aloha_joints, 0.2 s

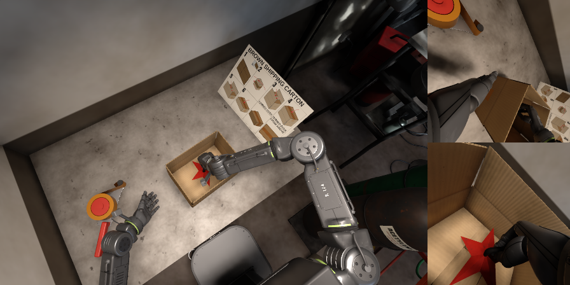R joints 92 24 -124 95 55 -49 85, 533 -77 858, -17 -3 -98, 98 11 -17, 0, tips 10 37 102, 17 36 103, 3 41 104, -10 40 101, -23 39 91. L joints 18 49 -27 108 87 -54 104, 498 138 966, 10 -99 -3, -44 -8 90, 25, tips 47 -87 63, 22 -121 81, 4 -129 86, -15 -122 82, -34 -103 72. Torso joints 761. Base. Camera 353 81 1821, 25 -24 -94, -51 -86 8
[0.322, 0.857, -0.468, 1.877, 1.524, -0.939, 1.814, 0.31, 0.047, -0.087, 0.063, 0.022, -0.121, 0.081, 0.004, -0.129, 0.086, -0.015, -0.122, 0.082, -0.034, -0.103, 0.072, 1.597, 0.427, -2.169, 1.661, 0.962, -0.859, 1.479, 0.00, 0.010, 0.037, 0.102, 0.017, 0.036, 0.103, 0.003, 0.041, 0.104, -0.010, 0.040, 0.101, -0.023, 0.039, 0.091, 0.761, 0.000, 0.000, 0.000]

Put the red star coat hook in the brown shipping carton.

[0.319, 0.855, -0.469, 1.873, 1.525, -0.935, 1.807, 0.31, 0.047, -0.087, 0.062, 0.022, -0.120, 0.082, 0.004, -0.129, 0.086, -0.015, -0.121, 0.082, -0.033, -0.103, 0.072, 1.506, 0.397, -2.186, 1.582, 0.876, -0.813, 1.521, 0.00, 0.019, 0.055, 0.094, 0.015, 0.018, 0.091, 0.004, 0.036, 0.101, -0.010, 0.040, 0.101, -0.023, 0.039, 0.091, 0.764, 0.000, 0.000, -0.001]
